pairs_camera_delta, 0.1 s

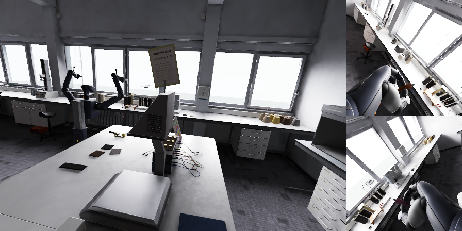R -809 -555 2288, -29 13 95, 96 10 27, 2, tips 18 34 106, 19 57 108, 7 44 64, -10 43 57, -22 41 52. L -1536 -643 2423, 56 23 80, 80 10 -59, 2, tips 17 -34 107, 19 -57 108, 7 -45 63, -10 -43 56, -22 -42 51. Base. Camera 761, 7 -97 -25

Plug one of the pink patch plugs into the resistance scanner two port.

R: position x=+0 y=+0 z=-2 rotation rx=+0.1 ry=+0.0 rz=+0.0 grip=-2 thumb thumb_x=+0 thumb_y=+4 thumb_z=-2 index index_x=+0 index_y=-4 index_z=-3 middle middle_x=+0 middle_y=+0 middle_z=+0 ring ring_x=+0 ring_y=+0 ring_z=-1 little little_x=+0 little_y=+0 little_z=+0 | L: position x=+0 y=+0 z=-2 rotation rx=+0.1 ry=+0.0 rz=+0.0 grip=-2 thumb thumb_x=+0 thumb_y=-4 thumb_z=-2 index index_x=+1 index_y=+5 index_z=-3 middle middle_x=+0 middle_y=+0 middle_z=+0 ring ring_x=+0 ring_y=+0 ring_z=+0 little little_x=+0 little_y=+0 little_z=+0 | base forward=+29 left=+0 turn_left=-0.5
